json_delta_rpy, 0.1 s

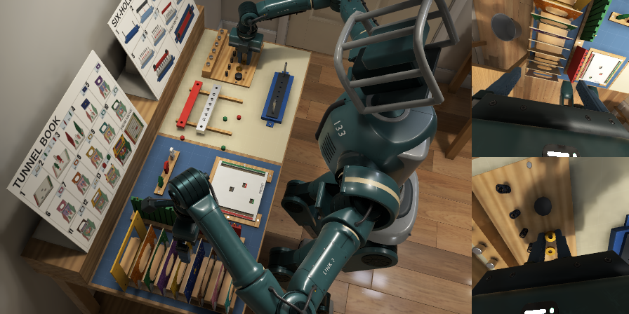R 456 -421 820, 1 1 -100, -100 1 -1, 20. L 384 372 1084, -1 0 -100, 0 -100 0, 110. Base. Camera 223 770 2067, 11 -53 -84, -97 -26 4

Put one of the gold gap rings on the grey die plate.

{"right": {"position": {"x": -0.2, "y": 0.0, "z": 4.2}, "grip": 0.00}}
